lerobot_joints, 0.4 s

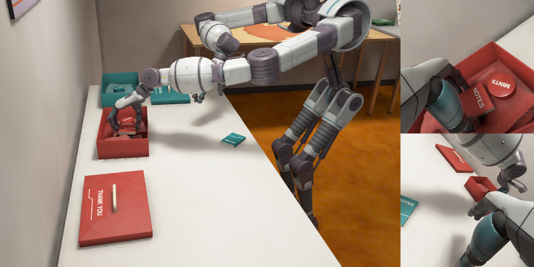R joints 99 35 -87 123 39 -76 68, 621 48 140, 3 0 -100, 92 39 3, 119, tips 21 -14 152, 30 129 154, 6 130 154. L joints 101 19 -89 52 62 -45 32, 1011 70 58, 3 -1 -100, -98 20 -3, 65, tips 22 -16 153, 30 -101 155, 6 -101 153. Torso joints 464. Base. Camera 1205 1530 789, -30 -83 -47, -94 33 2
{"right_j1.pos": 98.6, "right_j2.pos": 35.1, "right_j3.pos": -87.3, "right_j4.pos": 123.1, "right_j5.pos": 39.5, "right_j6.pos": -76.1, "right_j7.pos": 68.1, "right_grip.pos": 100, "right_thumb_x.pos": 21.1, "right_thumb_y.pos": -13.5, "right_thumb_z.pos": 151.9, "right_index_x.pos": 29.6, "right_index_y.pos": 128.5, "right_index_z.pos": 153.9, "right_middle_x.pos": 5.7, "right_middle_y.pos": 129.9, "right_middle_z.pos": 154.4, "left_j1.pos": 101.3, "left_j2.pos": 18.6, "left_j3.pos": -88.9, "left_j4.pos": 52.2, "left_j5.pos": 62.0, "left_j6.pos": -45.0, "left_j7.pos": 32.3, "left_grip.pos": 55, "left_thumb_x.pos": 22.2, "left_thumb_y.pos": -16.0, "left_thumb_z.pos": 153.4, "left_index_x.pos": 29.6, "left_index_y.pos": -101.1, "left_index_z.pos": 154.6, "left_middle_x.pos": 6.2, "left_middle_y.pos": -101.4, "left_middle_z.pos": 153.5, "t1.pos": 464.2, "forward.pos": 0.0, "left.pos": 0.0, "turn_left.pos": 0.0}

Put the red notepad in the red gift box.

{"right_j1.pos": 98.6, "right_j2.pos": 35.1, "right_j3.pos": -87.1, "right_j4.pos": 122.9, "right_j5.pos": 40.1, "right_j6.pos": -75.8, "right_j7.pos": 67.9, "right_grip.pos": 100, "right_thumb_x.pos": 21.1, "right_thumb_y.pos": -14.1, "right_thumb_z.pos": 152.2, "right_index_x.pos": 29.6, "right_index_y.pos": 130.2, "right_index_z.pos": 153.9, "right_middle_x.pos": 5.7, "right_middle_y.pos": 130.4, "right_middle_z.pos": 154.4, "left_j1.pos": 100.4, "left_j2.pos": 18.2, "left_j3.pos": -88.7, "left_j4.pos": 51.2, "left_j5.pos": 61.5, "left_j6.pos": -44.1, "left_j7.pos": 32.0, "left_grip.pos": 42, "left_thumb_x.pos": 22.4, "left_thumb_y.pos": -31.7, "left_thumb_z.pos": 151.6, "left_index_x.pos": 29.4, "left_index_y.pos": -93.2, "left_index_z.pos": 153.8, "left_middle_x.pos": 6.2, "left_middle_y.pos": -95.4, "left_middle_z.pos": 153.5, "t1.pos": 464.3, "forward.pos": 0.0, "left.pos": 0.1, "turn_left.pos": 0.0}
